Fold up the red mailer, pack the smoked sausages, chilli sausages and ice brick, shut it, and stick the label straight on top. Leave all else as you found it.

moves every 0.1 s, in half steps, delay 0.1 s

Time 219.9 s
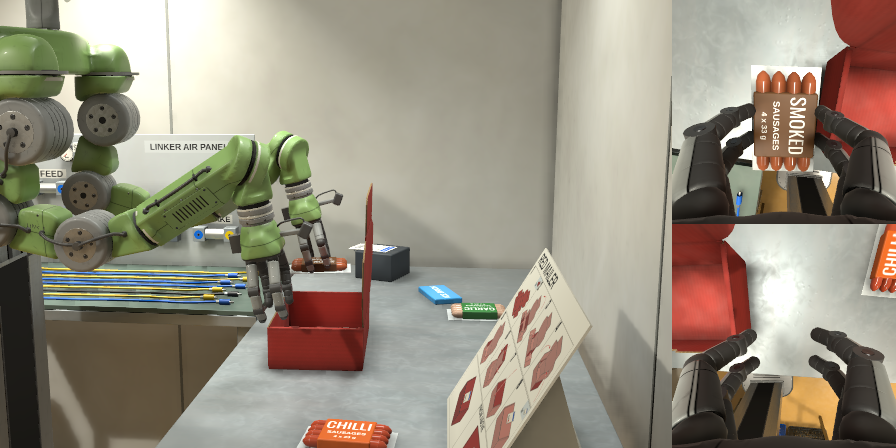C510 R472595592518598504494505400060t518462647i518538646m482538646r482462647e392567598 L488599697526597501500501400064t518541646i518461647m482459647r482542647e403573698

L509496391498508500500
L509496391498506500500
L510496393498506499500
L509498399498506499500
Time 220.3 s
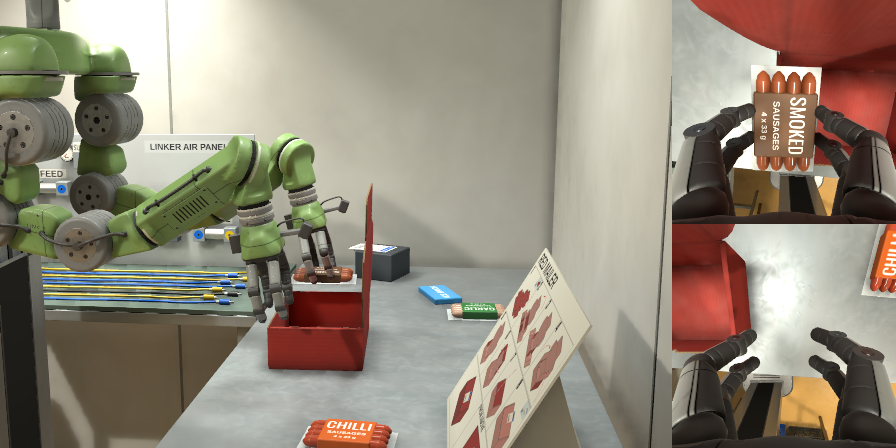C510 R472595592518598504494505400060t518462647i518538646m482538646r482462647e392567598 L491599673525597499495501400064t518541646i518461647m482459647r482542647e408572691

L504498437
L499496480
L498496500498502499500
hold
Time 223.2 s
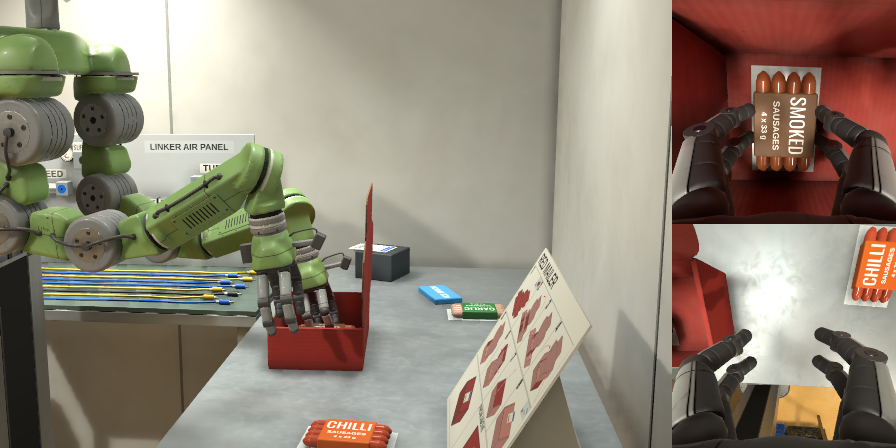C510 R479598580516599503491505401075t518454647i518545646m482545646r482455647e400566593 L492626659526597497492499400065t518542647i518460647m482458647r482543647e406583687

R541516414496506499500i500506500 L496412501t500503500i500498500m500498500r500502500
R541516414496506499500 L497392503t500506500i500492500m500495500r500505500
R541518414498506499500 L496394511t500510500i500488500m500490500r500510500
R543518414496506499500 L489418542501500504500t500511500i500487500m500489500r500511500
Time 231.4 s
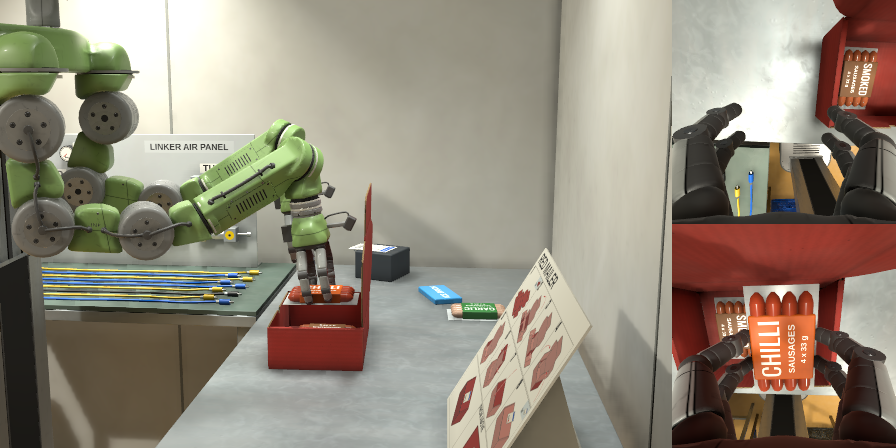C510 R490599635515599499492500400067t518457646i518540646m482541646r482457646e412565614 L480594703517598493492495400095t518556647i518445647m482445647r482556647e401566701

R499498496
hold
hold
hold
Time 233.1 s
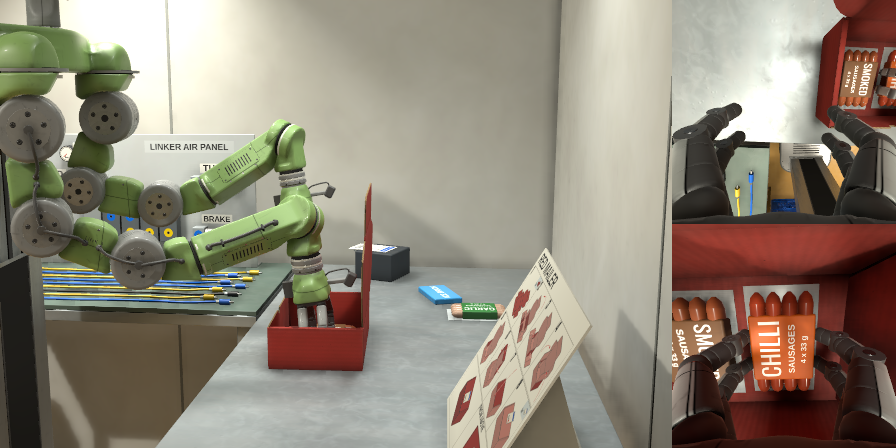C510 R490626634515599499492500400067t518457646i518540646m482540646r482457646e408578613 L480594703517598493492495400095t518556647i518445647m482445647r482556647e401566701

Rt500499500i500499500m500499500r500500501 L515506527499470504500
Ri500501500m500501500r500499500 L519506535499464506500
R498490500t500499500i500502500m500502500r500499500 L519506535499464506500
R498454499t500498500i500502500m500502500r500499500 L518506533499464504500
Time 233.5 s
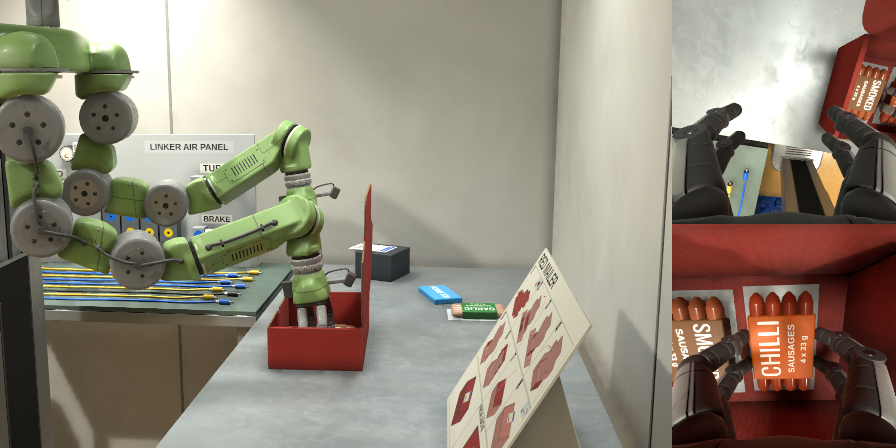C510 R490626634515599499492500400071t518455646i518542647m482542647r482455647e408578613 L484595709514599496514494401095t518556647i518445647m482445647r482556647e406566703

R498416499t500497500i500503500m500503500r500498500e506486501 L518506531499464504500e525492509
R497396497t500492500i500510500m500509500r500492500e513490503 L516506533501464504500e525490510
R496398493500502502500t500490500i500513500m500513500r500489500 L518506533501464504500
R486418466501506504500r500491500 L518506533501464504500
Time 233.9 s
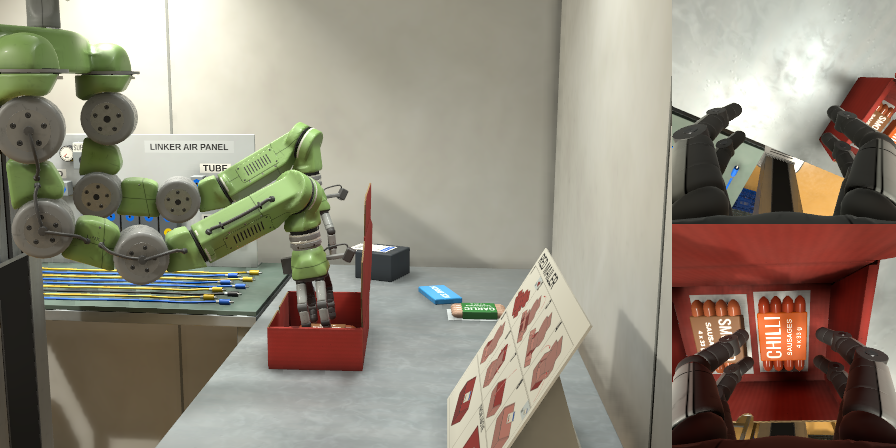C510 R490612634517599499492500400078t518452646i518545647m482545647r482453647e410576613 L487597716511599498537494407095t518556647i518445647m482445647r482556647e410564705

R473442437500510502500 L518506533500462502500
R461468415499512502500 L518506531502464501500
R457484405499514502500 L518504531502464501500
R457494403500514502500 L518504533502464501500
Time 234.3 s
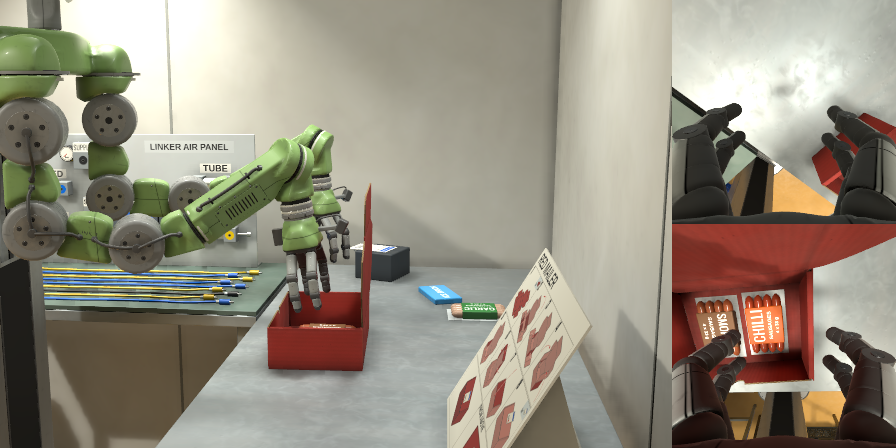C510 R486598622516599498486501401096t518444646i518555647m482556647r482444647e408570609 L492599723509600501561496421095t518556647i518445647m482445647r482556647e416564708

R458496403500514502500 L518506533502464501500
R458496403499514502500 L518506533502464501500
R457496403499514502500 L518506533502464501500
R456494401499514502500 L518506533502464501500
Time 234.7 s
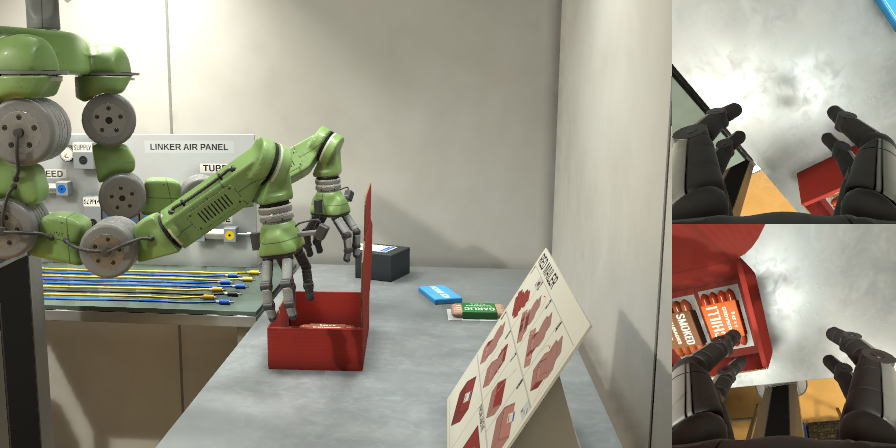C510 R476597599515599497475501403096t518444646i518556647m482556647r482444647e397570600 L497601732505600505582498443095t518556647i518445647m482445647r482556647e423564712

R456494401499514502500e468476477 L518506533504464501500e516502508
R457494403499516502500e472480478 L518506533504464501500e530500513
R457496403499516502500 L518506533504464501500e528496514
R457496405500514502500 L518508533504464501500
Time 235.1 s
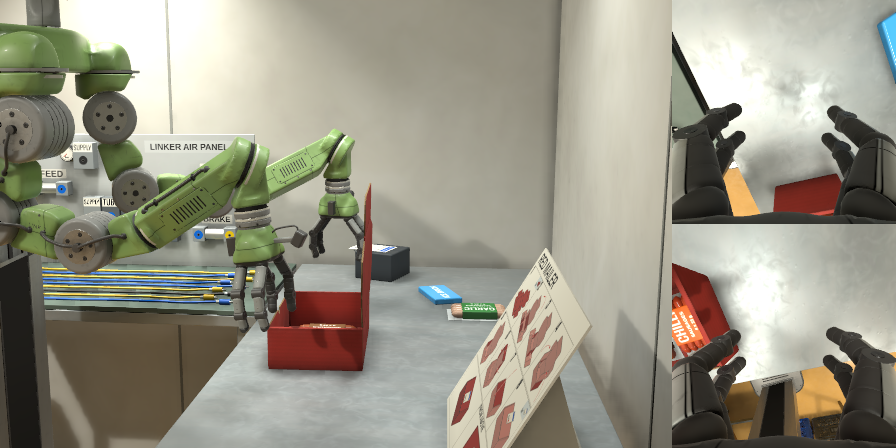C510 R469596580514599496465501406096t518444646i518556647m482556647r482444647e392567596 L500602738502600508594500465095t518556647i518445647m482445647r482556647e428563714

R458494403499514502500 L519504535504464499500
R458494403498514500500 L518506533504464499500
R460494411498514500500e498502476 L518506533506464499500e516494508
R473496447 L518506533506464499500
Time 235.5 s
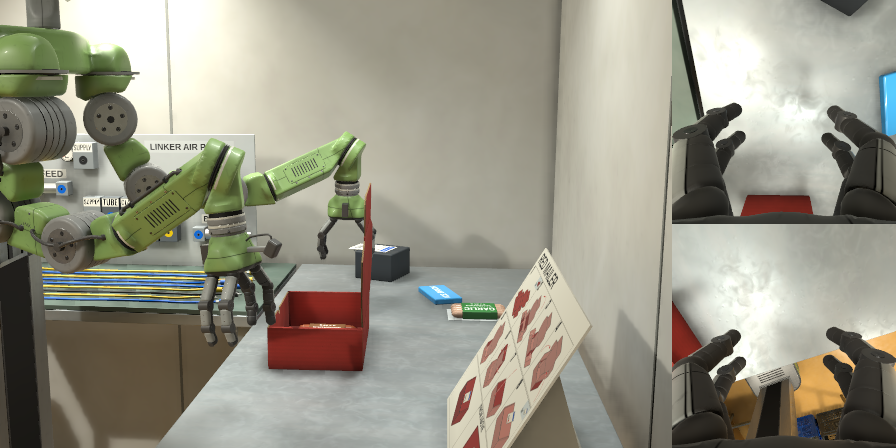C510 R461595559513599495456501410096t518444646i518556647m482556647r482444647e389566591 L505604746499599510600502492095t518556647i518445647m482445647r482556647e434562718

R490498482 L518506533506464499500
L518504533505464497500
L516506531505468497500
L509502520504480499500
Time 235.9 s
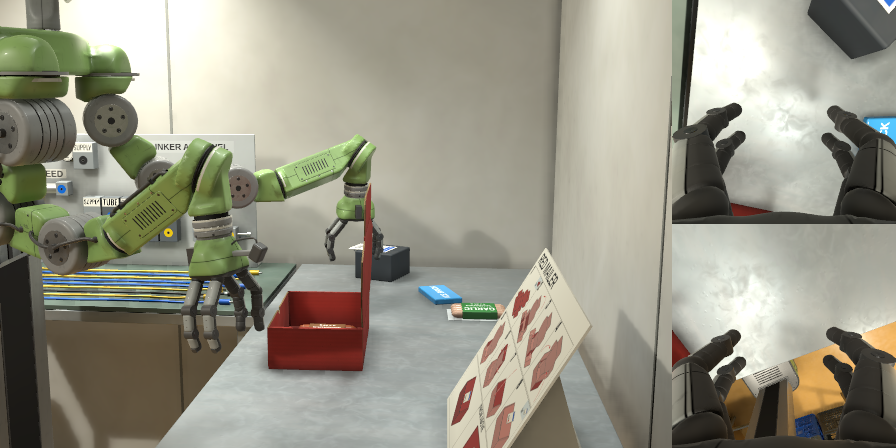C510 R458594552512599494452500412096t518444646i518556647m482556647r482444647e389566589 L509606753496599514598501519095t518556647i518445647m482445647r482556647e439559721

hold
hold
hold
hold
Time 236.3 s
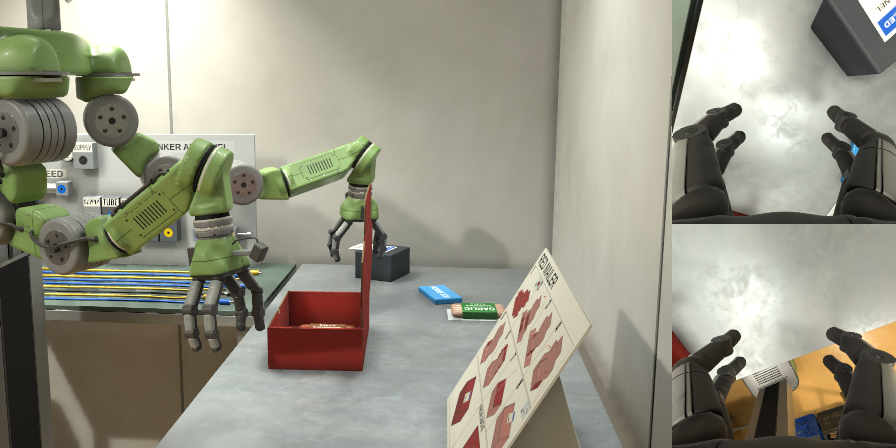C510 R458594553512599493452500412096t518444646i518556647m482556647r482444647e389566589 L510606756495599515596501528095t518556647i518445647m482445647r482556647e441557722

hold
hold
L498498499
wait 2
L498498499
hold
B503500499
B510500498
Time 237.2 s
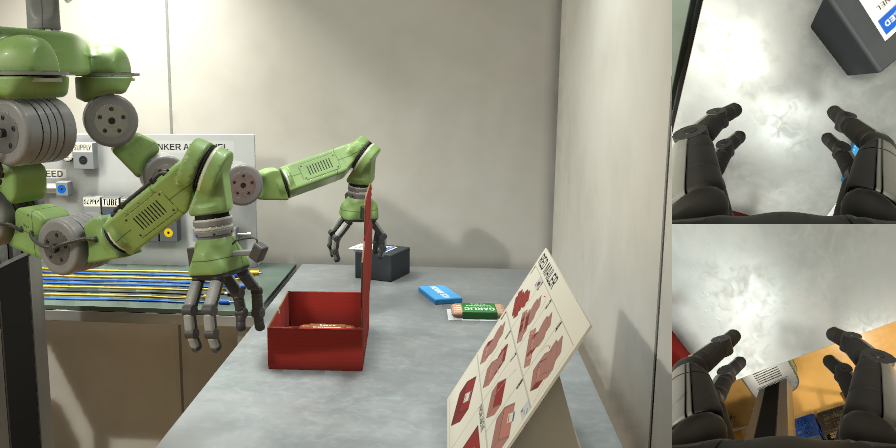C510 R458594553512599493452500412096t518444646i518556647m482556647r482444647e389566589 L510606756495599515596500528095t518556647i518445647m482445647r482556647e441558722

R500500498 B521500496
B531500493
B540500491
B546499491
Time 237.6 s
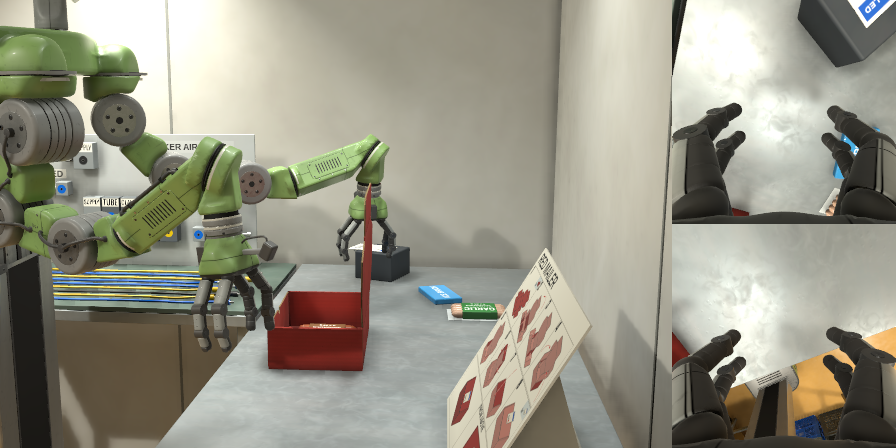C510 R465594550512599493451500413096t518444646i518556647m482556647r482444647e401566587 L521606753496599515596500526095t518556647i518445647m482445647r482556647e455557719

B549499491
B548499490
B546500490
B541500491
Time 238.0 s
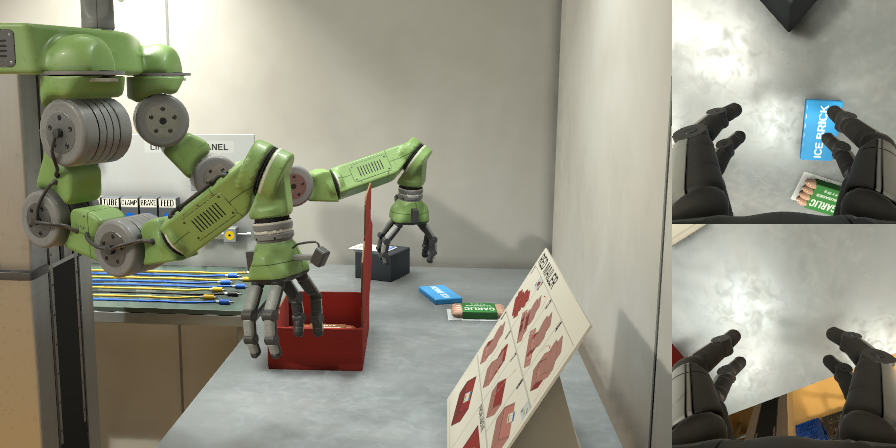C510 R483595546511599493449500414096t518444646i518556647m482556647r482444647e415566585 L544607746496599515597501524095t518556647i518445647m482445647r482556647e472557716

B533500493
B524500495
B514500497
hold
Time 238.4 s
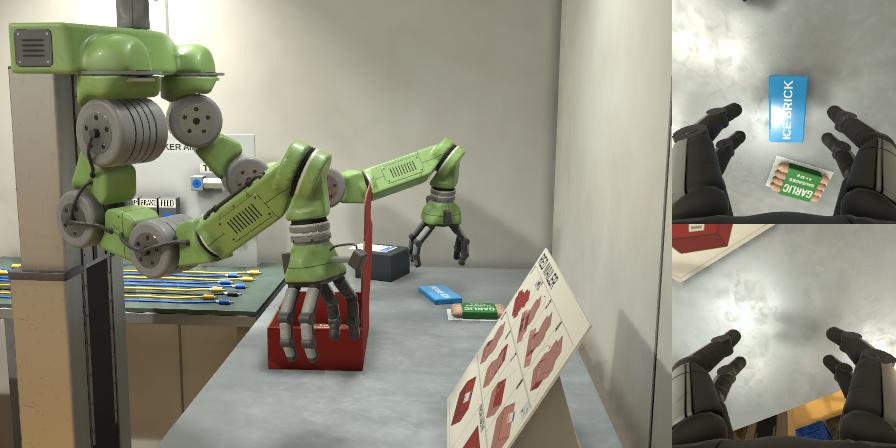C510 R496594541511599493447500415096t518444646i518556647m482556647r482444647e429566583 L561607741496599515598501522095t518556647i518445647m482445647r482556647e490558712

hold
hold
hold
hold
